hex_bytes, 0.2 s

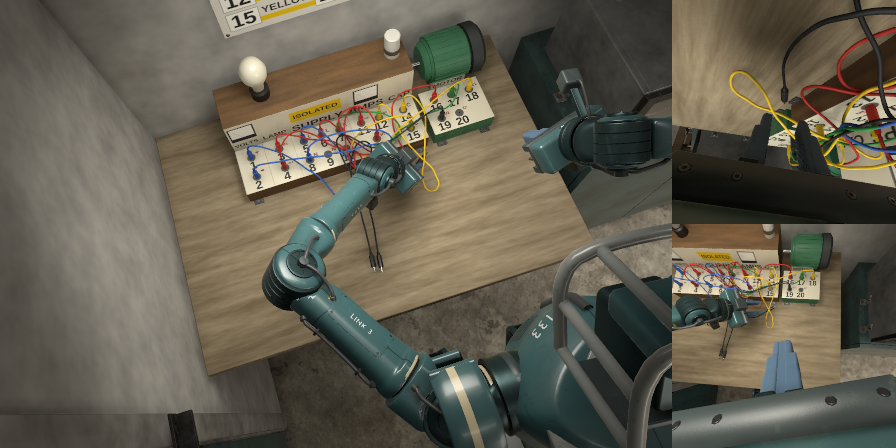R 257 791 416, -23 84 49, 84 -8 54, 0. L 87 1112 537, 41 76 50, -64 -15 75, 29. Base. Camera 2051, -7 94 33, 100 8 0

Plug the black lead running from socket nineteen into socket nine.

800800800800800800FFF90A7E48D581A805606BDA800800800
